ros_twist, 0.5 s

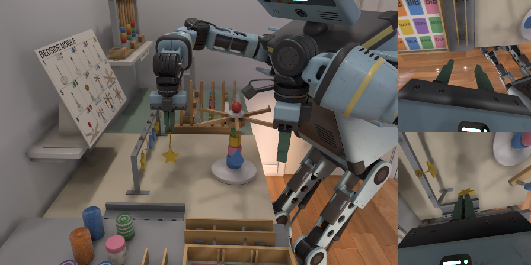R 560 -95 224, 1 1 -100, -92 39 -1, 3. L 413 301 316, 0 0 -100, -65 -76 1, 50. Base. Camera 806 801 653, -33 -84 -43, -93 36 -1

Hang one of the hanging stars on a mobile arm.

right_twist: {linear: {x: -0.042, y: 0.014, z: 0.027}, angular: {x: 0.00, y: -0.01, z: 1.51}}
right_gripper: {position: 0.000}
left_twist: {linear: {x: 0.000, y: 0.000, z: 0.000}, angular: {x: 0.00, y: 0.00, z: 0.00}}
left_gripper: {position: 0.050}
cmd_vel: {linear: {x: 0.000, y: 0.000}, angular: {z: 0.000}}
